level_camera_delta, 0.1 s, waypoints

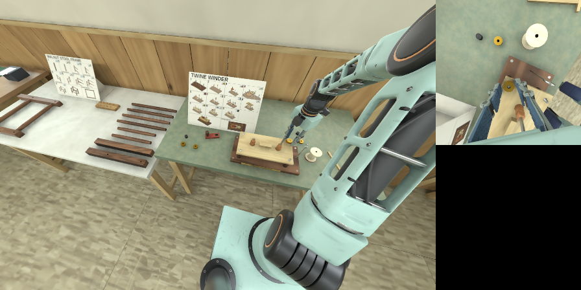R 368 583 444, 1 100 1, 43 0 -90, 37. Base. Camera 691, 0 82 57, 100 0 0

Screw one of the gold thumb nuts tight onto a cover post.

R500500500500467501500 B500501500
